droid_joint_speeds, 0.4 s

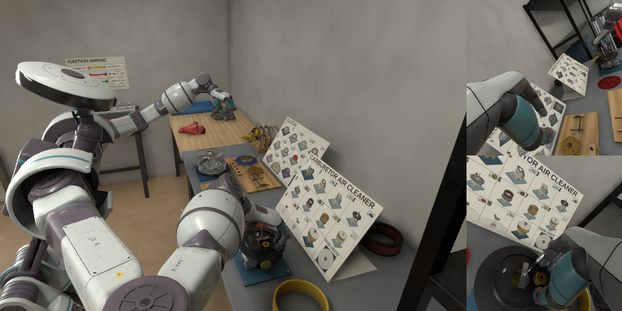R joints 131 73 -108 137 -134 79 -94, 611 -305 131, 8 -4 -100, 96 -28 8, 42, tips 21 27 153, 34 89 154, 9 89 155. L joints 85 65 -29 83 118 -78 -48, 748 447 309, 19 -34 -92, -44 81 -39, 12, tips 22 -35 153, 23 -81 155, 9 -54 92. Torso joints 418. Base. Camera 276 -925 774, 31 85 -43, 94 -35 -1

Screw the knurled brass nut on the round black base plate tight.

[0.09, 0.16, -0.13, -0.01, -0.04, -0.37, -0.35, 0.64, 0.000, 0.000, 0.000, 0.000, 0.000, 0.000, 0.000, 0.000, 0.000, -0.01, 0.00, 0.00, 0.00, 0.00, 0.00, -0.01, 0.89, 0.000, 0.000, 0.000, 0.000, 0.000, 0.000, 0.000, 0.000, 0.000, 0.002, 0.000, 0.000, 0.000]
